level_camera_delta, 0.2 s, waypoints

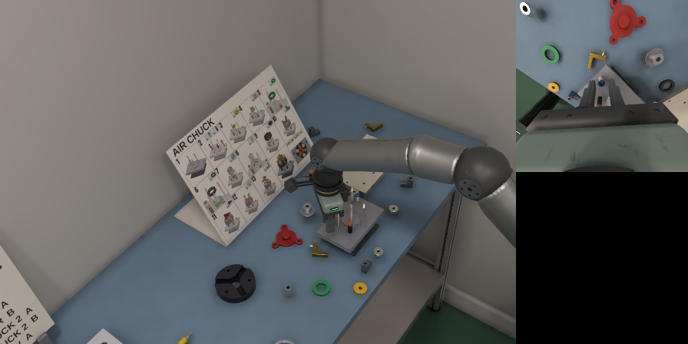R 66 1167 1001, 0 100 -3, -18 3 98, 23. Base. Camera 1256, -6 70 71, 100 9 0

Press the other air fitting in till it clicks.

R501498500503500500500 B500500500
